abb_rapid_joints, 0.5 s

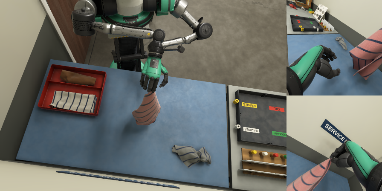R joints 125 9 -99 81 56 -92 88, 590 7 1305, 44 -18 -88, 82 -32 48, 0, tips 14 46 124, 23 52 126, 4 49 125, -13 47 122, -27 49 109. L joints 60 51 -88 137 -3 -95 159, 446 103 1014, 68 -44 -59, -55 -84 -1, 37, tips 15 -21 124, 21 -72 125, 4 -73 125, -13 -74 121, -28 -75 109. Torso joints 325. Base. Camera 896 -146 2083, -34 13 -93, 19 98 7
T_ROB_R: MoveAbsJ [125.2,8.9,-99.2,80.6,56.4,-91.8,88.5], vmax, fine, tool0;
T_ROB_R: g_MoveTo 0.0;
T_ROB_R: Set_thumb [14.1,45.8,123.6];
T_ROB_R: Set_index [22.5,51.6,126.0];
T_ROB_R: Set_middle [4.1,49.3,125.2];
T_ROB_R: Set_ring [-13.0,47.4,122.0];
T_ROB_R: Set_little [-27.2,49.1,109.3];
T_ROB_L: MoveAbsJ [60.1,51.1,-87.7,136.8,-3.2,-94.5,159.2], vmax, fine, tool0;
T_ROB_L: g_MoveTo 37.2;
T_ROB_L: Set_thumb [14.9,-20.6,124.3];
T_ROB_L: Set_index [21.0,-72.4,125.5];
T_ROB_L: Set_middle [4.2,-73.1,125.3];
T_ROB_L: Set_ring [-12.9,-73.6,121.2];
T_ROB_L: Set_little [-28.0,-75.4,109.4];
Set_torso [324.9];
Set_base [0.0,0.0,0.0];

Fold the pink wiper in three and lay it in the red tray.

T_ROB_R: MoveAbsJ [126.5,3.0,-99.6,73.9,56.9,-99.1,91.3], vmax, fine, tool0;
T_ROB_R: Set_thumb [17.2,64.1,115.6];
T_ROB_R: Set_index [20.0,38.6,120.7];
T_ROB_R: Set_middle [4.6,44.3,122.6];
T_ROB_R: Set_little [-27.2,49.0,109.3];
T_ROB_L: MoveAbsJ [56.6,48.3,-83.1,136.3,-5.1,-97.3,157.7], vmax, fine, tool0;
T_ROB_L: g_MoveTo 36.3;
T_ROB_L: Set_thumb [15.0,-20.1,124.3];
T_ROB_L: Set_index [21.0,-72.8,125.4];
T_ROB_L: Set_middle [4.2,-72.1,125.3];
T_ROB_L: Set_ring [-12.9,-72.9,121.2];
T_ROB_L: Set_little [-27.8,-76.1,109.4];
Set_base [-0.1,0.0,0.0];
